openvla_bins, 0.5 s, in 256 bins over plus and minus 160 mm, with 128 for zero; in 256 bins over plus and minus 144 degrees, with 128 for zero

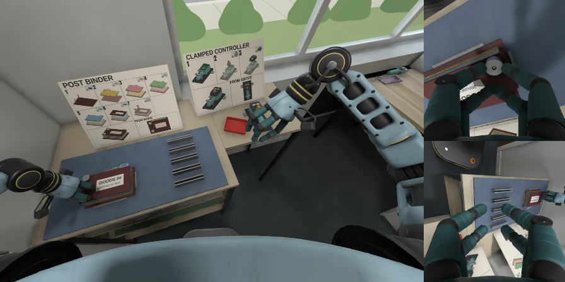R 130 -23 464, -53 63 57, -76 -5 -64, 19, tips 19 -18 131, 19 18 131, -19 18 131, -19 -18 131. L -460 186 573, 1 48 88, -99 -11 7, 19, tips 19 17 131, 19 -18 131, -19 -7 127, -19 5 127. Base. Camera 651, 0 -55 -84

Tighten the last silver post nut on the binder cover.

128 128 128 128 128 128 44 128 128 128 128 128 128 128 128 128 128 128 128 137 138 121 128 158 174 8 128 127 128 128 129 128 128 129 128 128 126 128 128 128 128
